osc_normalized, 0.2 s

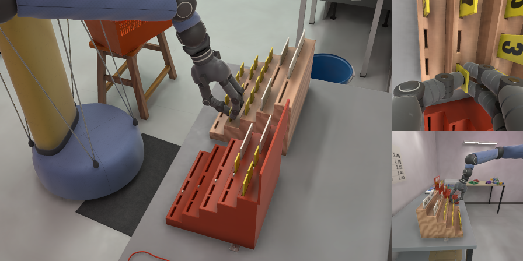R 792 -565 96, 38 -7 -92, 91 -17 38, 0, tips 0 -2 172, 15 18 180, -15 18 180. Base. Camera 938 -1644 1054, -16 71 -69, 98 18 -4

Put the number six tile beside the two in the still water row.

[0.004, 0.001, 0.041, 0.000, 0.000, 0.000, 1.00, 0.000, 0.000, 0.000, 0.000, 0.000, 0.000, 0.000, 0.000, 0.000, 0.000, 0.000, 0.000]
